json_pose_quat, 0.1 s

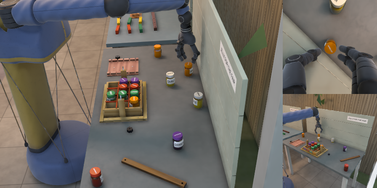R 919 111 115, 7 2 -100, -87 49 -5, 52, tips 0 -38 176, 15 37 178, -15 37 178. Base. Camera 1214 -1734 1185, -25 78 -58, 96 27 -6
{"arm": {"position": [0.919, 0.111, 0.115], "rotation": [0.037, -0.505, 0.862, -0.010], "gripper": 0.052, "thumb": [0.000, -0.038, 0.176], "index": [0.015, 0.037, 0.178], "middle": [-0.015, 0.037, 0.178]}, "base": [0.000, 0.000, 0.000]}

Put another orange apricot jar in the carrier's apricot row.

{"arm": {"position": [0.920, 0.112, 0.115], "rotation": [0.041, -0.503, 0.863, -0.012], "thumb": [0.000, -0.037, 0.176], "index": [0.015, 0.036, 0.178], "middle": [-0.015, 0.036, 0.178]}}
